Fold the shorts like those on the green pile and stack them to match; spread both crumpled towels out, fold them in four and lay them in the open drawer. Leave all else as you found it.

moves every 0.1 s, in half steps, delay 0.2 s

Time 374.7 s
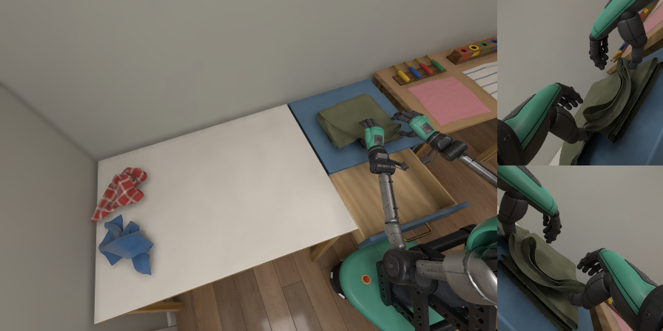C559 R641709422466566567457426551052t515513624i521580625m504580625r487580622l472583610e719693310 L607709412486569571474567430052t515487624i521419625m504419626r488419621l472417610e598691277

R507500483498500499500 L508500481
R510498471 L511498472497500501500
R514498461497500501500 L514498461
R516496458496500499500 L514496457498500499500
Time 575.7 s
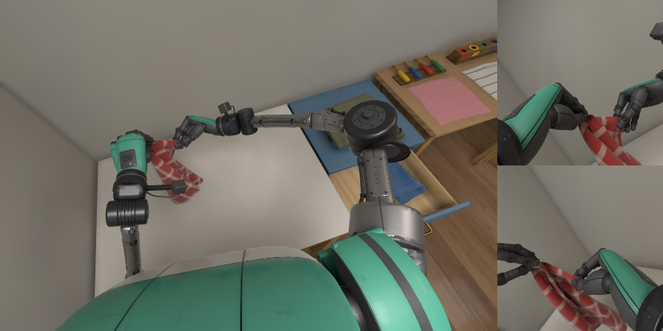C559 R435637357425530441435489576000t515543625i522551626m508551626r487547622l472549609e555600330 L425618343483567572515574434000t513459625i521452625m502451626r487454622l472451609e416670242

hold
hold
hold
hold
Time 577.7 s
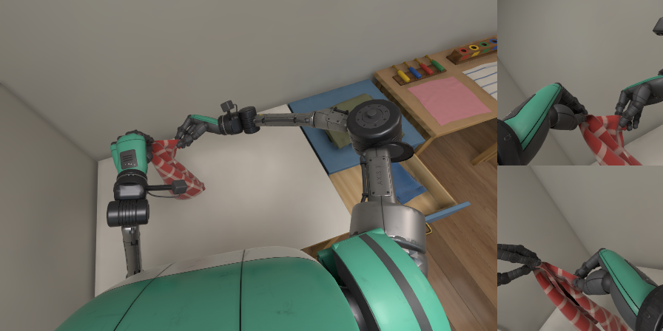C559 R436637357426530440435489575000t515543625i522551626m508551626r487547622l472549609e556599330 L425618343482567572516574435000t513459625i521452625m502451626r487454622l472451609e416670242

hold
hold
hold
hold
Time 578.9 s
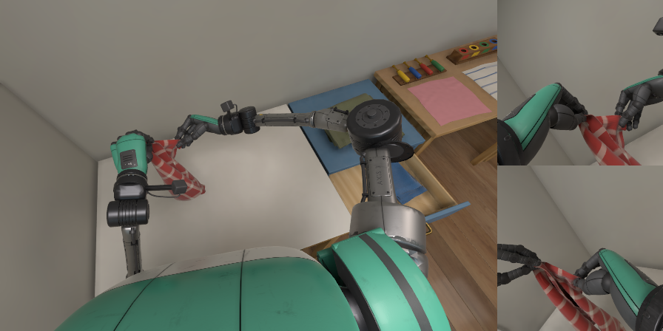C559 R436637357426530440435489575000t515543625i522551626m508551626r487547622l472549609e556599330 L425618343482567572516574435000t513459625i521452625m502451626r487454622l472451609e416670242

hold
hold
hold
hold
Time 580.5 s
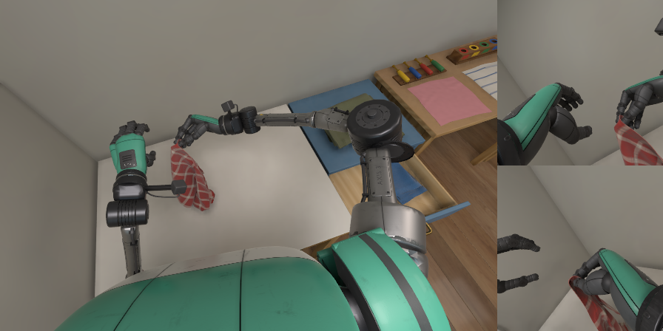C559 R436637358426530440435489575000t515543625i522551626m508551626r487547622l472549609e556600330 L425618343482567572516574435052t515487624i521420625m504421625r487421622l472419610e416670242

hold
Lt500499500
hold
hold
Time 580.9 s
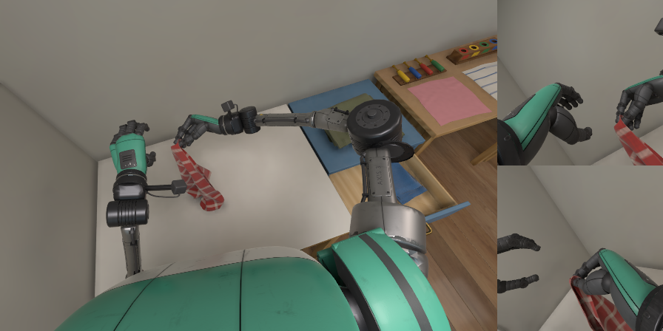C559 R436637358426530440435489575000t515543625i522551626m508551626r487547622l472549609e556600330 L425618343482567572516574435053t515487624i521420625m504420625r488419622l473418610e416670242

hold
R508496503503502499500 L498498496
R527488510508504496500 L493492488
R542482516514508493500 L488488482
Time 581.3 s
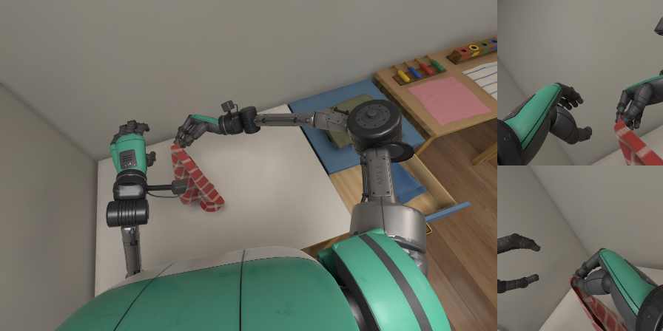C559 R436637358426530440435489575000t515543625i522551626m508551626r487547622l472549609e556600330 L425618343482567572516574435052t515487624i521420625m504420625r488419622l473418610e416670242

R548480515517508492500 L485486478
R548478515518510490500 L491496485499502494500
R546470514521512490500 L498516499499502483500
R546464514525514488500 L508532510498502475500e515508484
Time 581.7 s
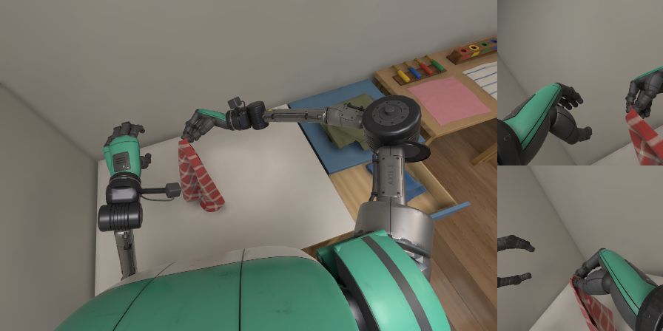C559 R443634361424538447438485577000t515543625i522551626m508551626r487547622l472549609e563595328 L422616340482567572516574435052t515487624i521420625m504420625r488419622l473418610e415670241

R548462515528514487500 L512538515495502471500e501504484
R548462515528514487500 L512538515496504469500e498502484
R546464514525514488500 L510538514496504469500e510506485
R544464512525514488500 L510538514497502472500e514508485
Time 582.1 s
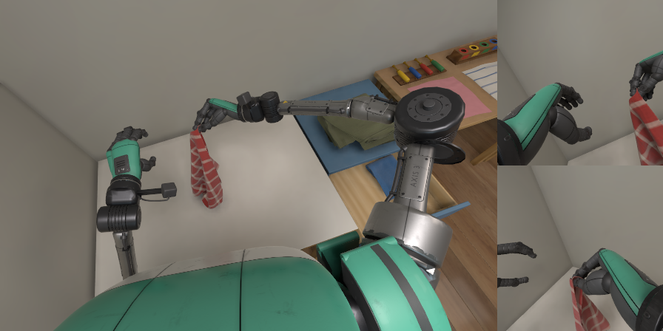C559 R454628364424553463445476580000t515543625i522551626m508551626r487547622l472549609e573586322 L424622341495570571526569433052t515487624i521420625m504420625r488419622l473418610e416670239

R544464512528514487500 L512538515497502472500e501504484
R546464514528514487500 L513538513495504471500e497502483
R546464514526514486500 L510538514496504469500e507504486
R543468511523512487500 L508536513497504472500e512506486
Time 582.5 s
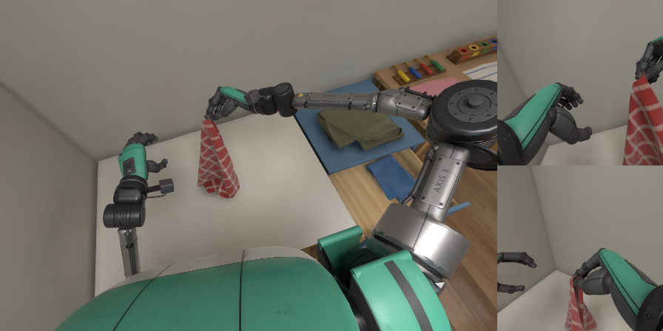C559 R464621368426565483451466580000t515543624i522551626m508551625r487547622l472549609e581577315 L427630344512571569539560431052t515487624i521420625m504420625r488419622l473418610e417672235

R534474510520510492500 L508530510497502479500e502504489
R526476508516508494500 L506522509499502483500e494500491
R523480508514508493500 L507522507499502483500e491498492
R526478508518510490500e523508484 L514532507497502479500e504502486
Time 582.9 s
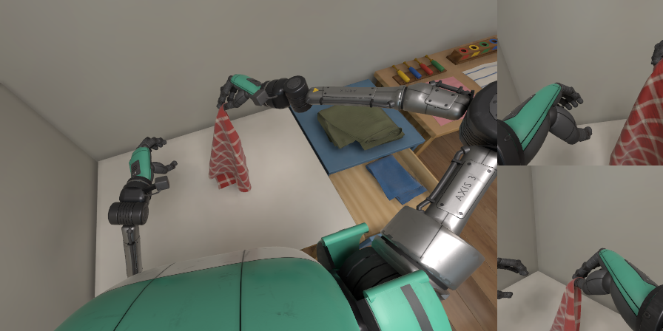C559 R473614371431572502456456578000t515543624i522551626m508551625r487547622l472549609e585570307 L430638347528569566548550428052t515487624i521420625m504420625r488419622l473418610e418672232

R527478506519510489500e530518484 L523546508498502475500
R530474505521510490500e528518483 L531552508497504472500
R530474505521510490500e527520484 L533556508495504471500e504504479
R529472507521512490500e528526487 L531556508495502471500e497500479
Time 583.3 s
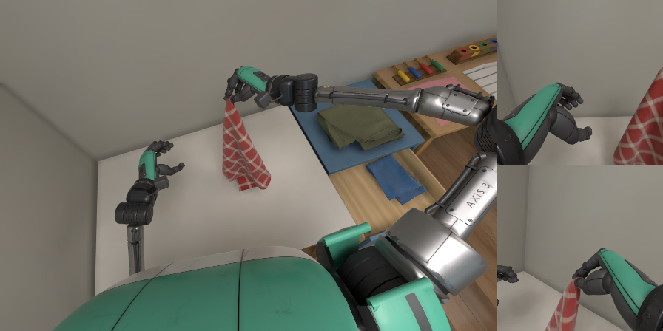C559 R479610373437576516458449575000t515543624i522551626m508551625r487547622l472549609e590570303 L433645349540565565554540426052t515487624i521420625m504420625r488419622l473418610e419673229

R527474506522512488500e524526489 L528556509495502471500
R527476506522512488500e523530491 L531556508498504470500
R529474507521512490500e520530492 L533556508498504470500e500500486
R529476507521512490500e519530493 L532556506495504471500e492500487
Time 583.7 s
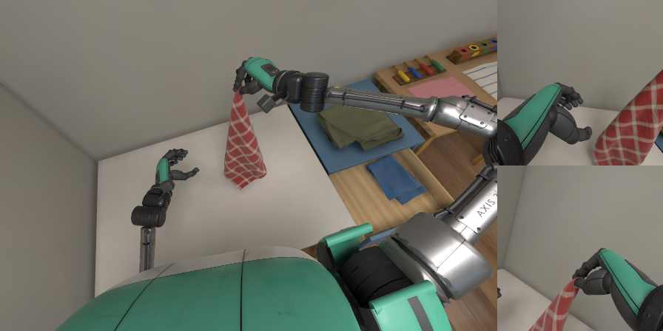C559 R485605375445577533460441570000t515543624i522551626m508551625r487547622l472549609e595575300 L441657350555557561560525424052t515487624i521420625m504420625r488419622l473418610e421674225

R529474507523510491500e517528492 L529556507495502471500e503500492
R527476506521510490500t506540476e514528493 L531556508497502472500e512502493
R527476506521512490500e513526494 L531554508497504472500e511502498
R518484505514508493500 L520538506499502480500e507502500
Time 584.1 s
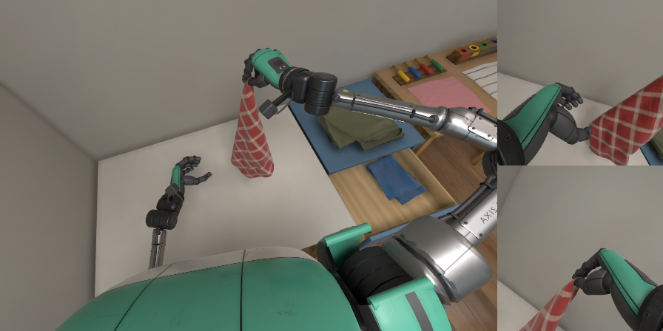C559 R492599377454574549461433564000t515543624i522551626m508551625r487547622l472549609e600582298 L448668352568545558561510422052t515487624i521420625m504420625r488419622l473418610e422674223

R508492503 L506516502498500492500
hold
hold
hold
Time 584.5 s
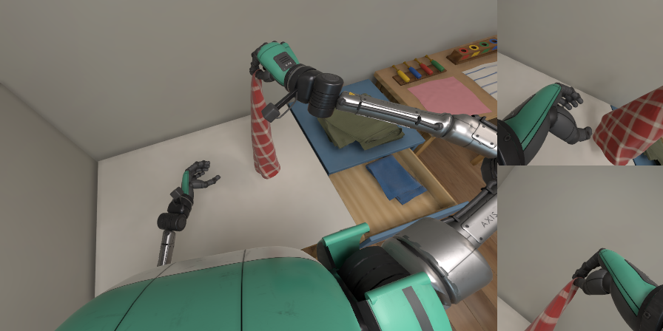C559 R497596378461571559461429559000t515544624i522551626m508552625r487547622l472549609e601585297 L453676353574535557561499421052t515487624i521420625m504420625r488419622l473418610e424674222

L500498500
hold
hold
hold
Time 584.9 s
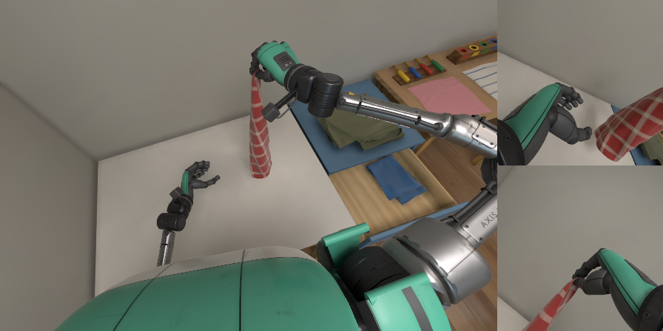C559 R497596378461571559461429559000t515544624i522551626m508552625r487547622l472549609e601585297 L453676353574536557561499421052t515487624i521420625m504420625r488419622l473418610e424674222

hold
hold
hold
hold
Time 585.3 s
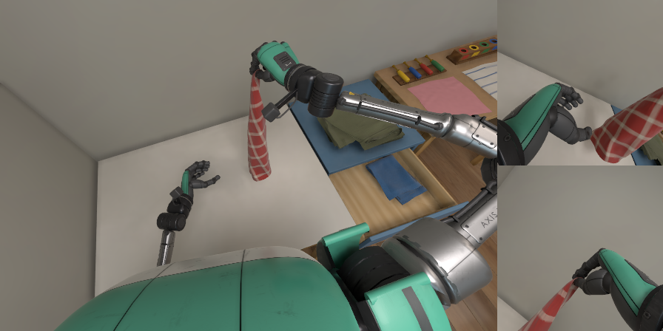C559 R497596378461571559461429559000t515544624i522551626m508552625r487547622l472549609e601585297 L453676353574536557561499421052t515487624i521420625m504420625r488419622l473418610e424674222

hold
hold
hold
hold
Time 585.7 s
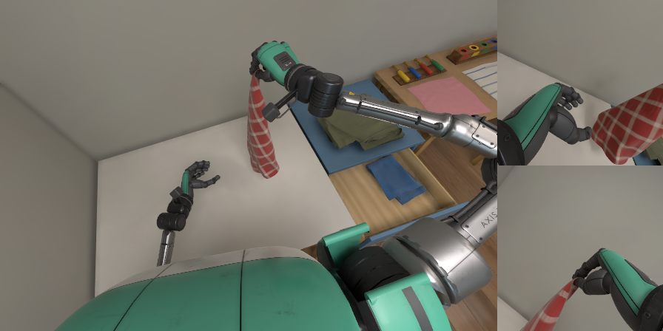C559 R497596378461571559461429559000t515544624i522551626m508552625r487547622l472549609e601585297 L453676353574536557561499421052t515487624i521420625m504420625r488419622l473418610e424674222

hold
hold
hold
hold
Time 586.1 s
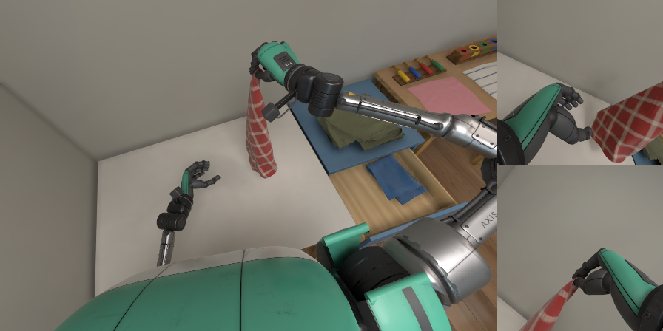C559 R497596378461571559461429559000t515544624i522551626m508552625r487547622l472549609e601585297 L453676353574536557561499421052t515487624i521420625m504420625r488419622l473418610e424674222

hold
hold
hold
hold
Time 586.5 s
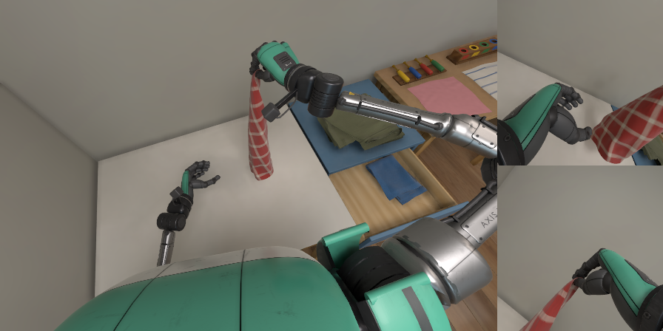C559 R497596378461571559461429559000t515544624i522551626m508552625r487547622l472549609e601585297 L453676353574536557561499421052t515487624i521420625m504420625r488419622l473418610e424674222

hold
hold
hold
hold
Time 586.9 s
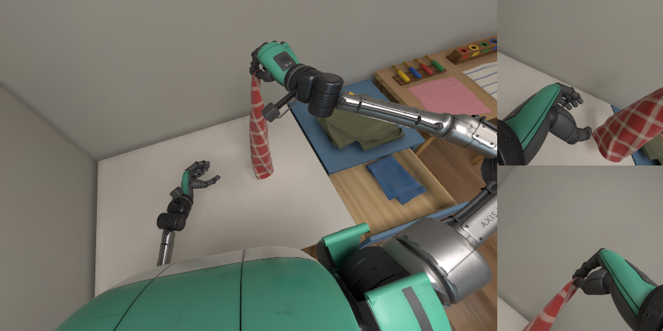C559 R497596378461571559461429559000t515544624i522551626m508552625r487547622l472549609e601585297 L453676353574536557561499421052t515487624i521420625m504420625r488419622l473418610e424674222

hold
hold
hold
hold
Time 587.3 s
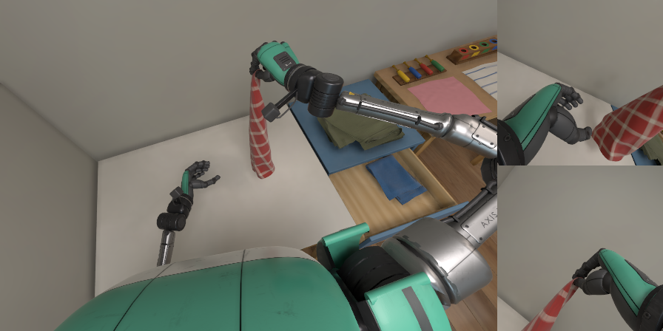C559 R497596378461571559461429559000t515544624i522551626m508552625r487547622l472549609e601585297 L453676353574536557561499421052t515487624i521420625m504420625r488419622l473418610e424674222

hold
hold
hold
hold
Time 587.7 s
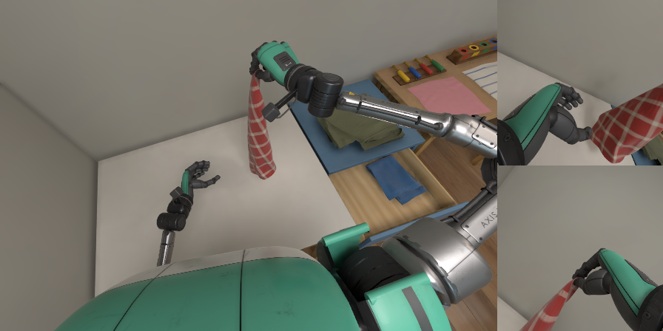C559 R497596378461571559461429559000t515544624i522551626m508552625r487547622l472549609e601585297 L453676353574536557561499421052t515487624i521420625m504420625r488419622l473418610e424674222

hold
hold
hold
hold
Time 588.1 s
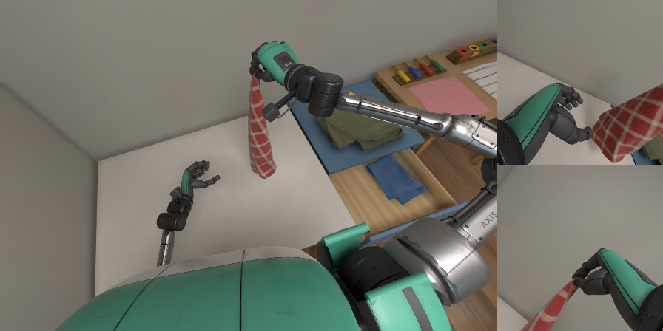C559 R497596378461571559461429559000t515544624i522551626m508552625r487547622l472549609e601585297 L453676353574536557561499421052t515487624i521420625m504420625r488419622l473418610e424674222

hold
hold
hold
hold
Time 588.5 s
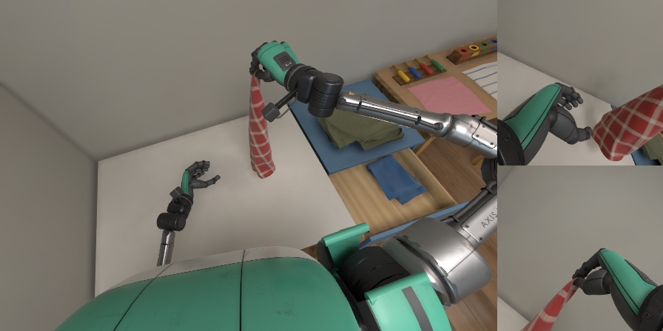C559 R497596378461571559461429559000t515544624i522551626m508552625r487547622l472549609e601585297 L453676353574536557561499421052t515487624i521420625m504420625r488419622l473418610e424674222

hold
hold
hold
hold
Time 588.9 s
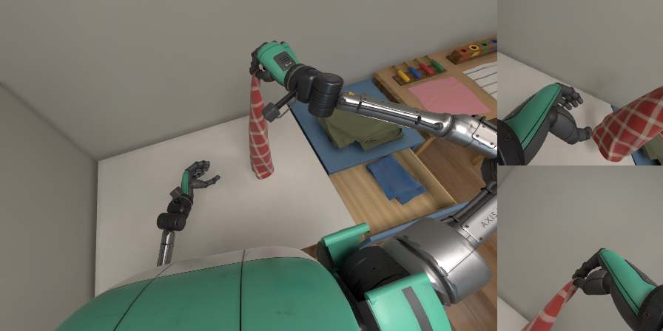C559 R497596378461571559461429559000t515544624i522551626m508552625r487547622l472549609e601585297 L453676353574536557561499421052t515487624i521420625m504420625r488419622l473418610e424674222

hold
hold
hold
hold
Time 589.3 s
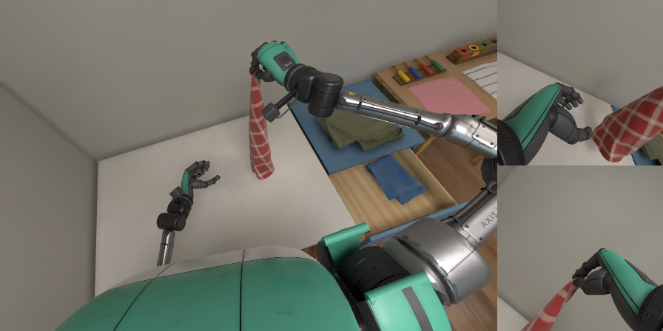C559 R497596378461571559461429559000t515544624i522551626m508552625r487547622l472549609e601585297 L453676353574536557561499421052t515487624i521420625m504420625r488419622l473418610e424674222

hold
hold
hold
hold
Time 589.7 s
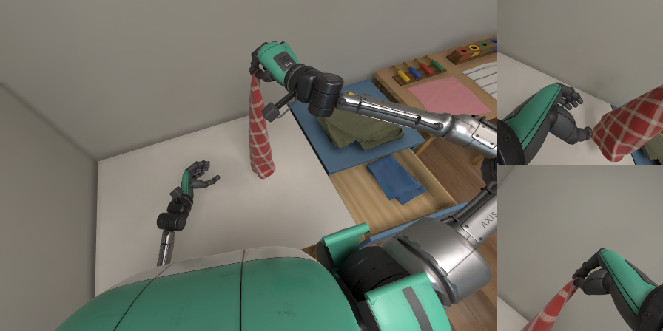C559 R497596378461571559461429559000t515544624i522551626m508552625r487547622l472549609e601585297 L453676353574536557561499421052t515487624i521420625m504420625r488419622l473418610e424674222

hold
hold
hold
R492486497502508501500 L491502492504496498500
R484472495502514501500e485486516 L482506483506494494500
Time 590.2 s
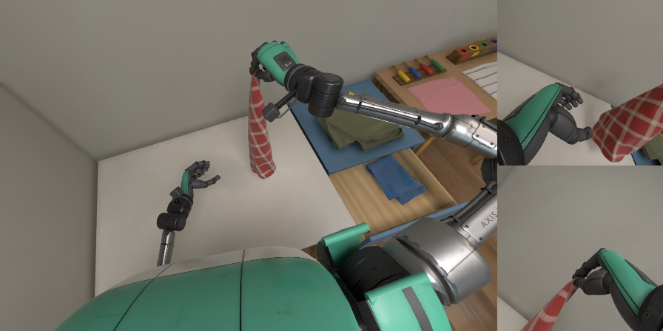C559 R497596378461571559461429559000t515544624i522551626m508552625r487547622l472549609e601585297 L453676353574536557561499421052t515487624i521420625m504420625r488419622l473418610e424674222

R479466491503516499500 L477506480506492494500
R479468491503516499500 L479506481506492494500
R481466492503516499500 L480506482506492494500
R483468493502516501500 L479506481506492494500
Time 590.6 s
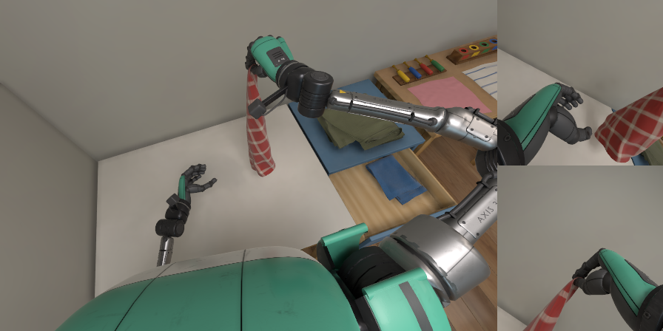C559 R494590377466570563467428561000t515544624i522551626m508551625r487547622l472549609e598583300 L449677350573531561565500424052t515487624i521420625m504420625r488419622l473418610e424674218

R483468493502516501500 L479506481507492493500
R481468492502516501500 L481506485507492493500
R477466492503516499500 L488510492503492495500
R472466491503516499500 L497510501503494495500
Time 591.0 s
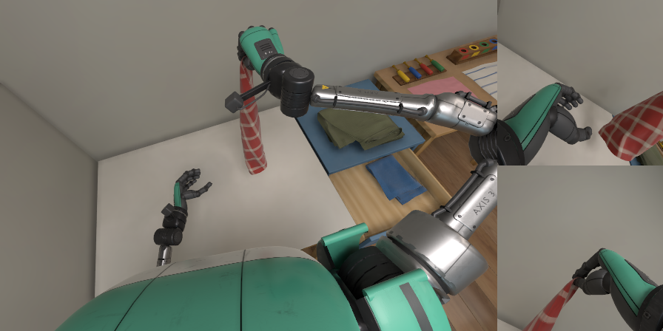C559 R490584376473569567474428564000t515543624i522551626m508551625r487547622l472549609e593575303 L444678346570525567569501428052t515487624i521420625m504420625r488419622l473418610e425674212

R471468490502516501500e453452510 L501510506505496496500
R471468490502516501500e451452506 L501508506505496496500
R471466490503516499500e449456505 L501508506505494496500
R471468490503516499500e446460505 L501510506502494497500
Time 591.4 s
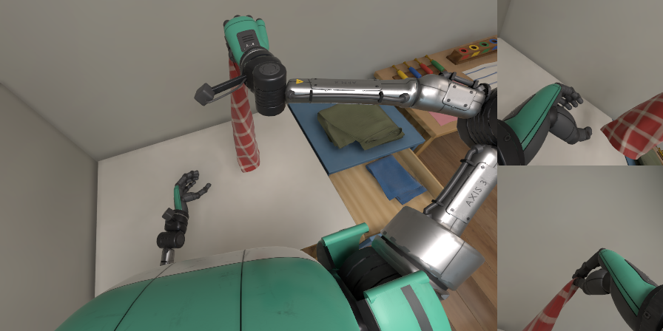C559 R485577374481568571483427566000t515543624i522551626m508551625r487547622l472549609e584566306 L443680347568520570572501430052t515487624i521420625m504420625r488419622l473418610e427674211

R472468489502516501500 L501510506502494497500
R473468490502516501500 L501508506505494496500
R483480493
hold
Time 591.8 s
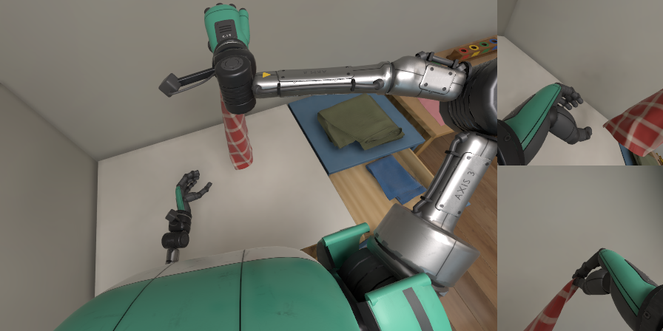C559 R479570372489567573491426566000t515543624i522551626m508551625r487547622l472549609e573558307 L444682348565517574575500434052t515487624i521420625m504420625r488419622l473418610e431674212

hold
hold
hold
L500500500
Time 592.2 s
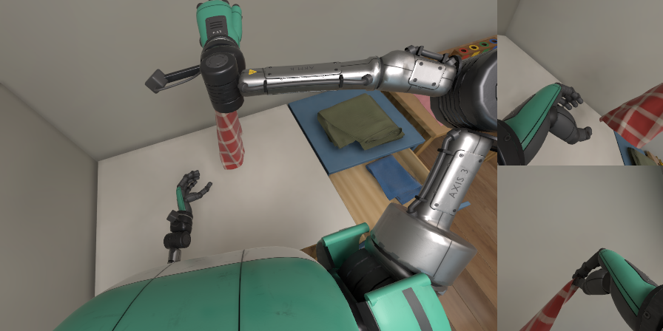C559 R477568371491567574492426566000t515543624i522551626m508551625r487547622l472549609e569555307 L444682348565515575575500434052t515487624i521420625m504420625r488419622l473418610e432674212

hold
hold
hold
hold
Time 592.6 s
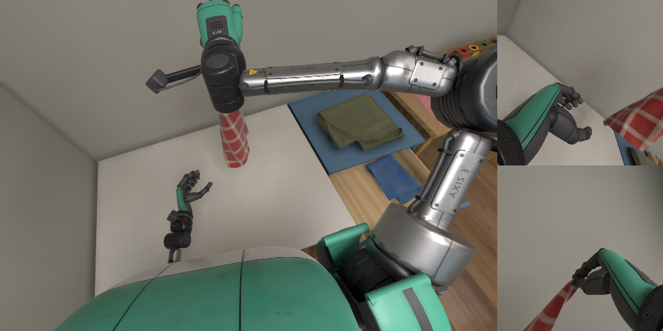C559 R477568371491567574492426566000t515543624i522551626m508551625r487547622l472549609e569555307 L444682348565515575575500434052t515487624i521420625m504420625r488419622l473418610e432674212

hold
hold
hold
hold
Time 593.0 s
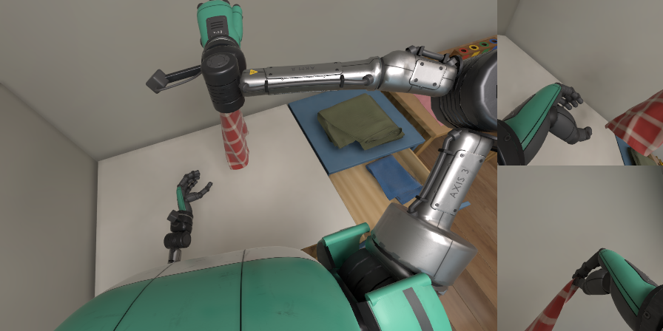C559 R477568371491567574492426566000t515543624i522551626m508551625r487547622l472549609e569555307 L444682348565515575575500434052t515487624i521420625m504420625r488419622l473418610e432674212

hold
hold
hold
hold
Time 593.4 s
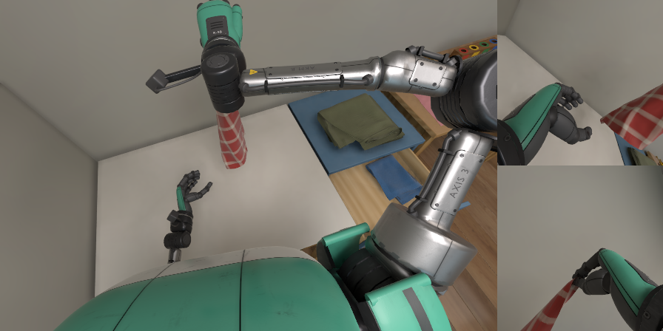C559 R477568371491567574492426566000t515543624i522551626m508551625r487547622l472549609e569555307 L444682348565515575575500434052t515487624i521420625m504420625r488419622l473418610e432674212

hold
hold
hold
hold
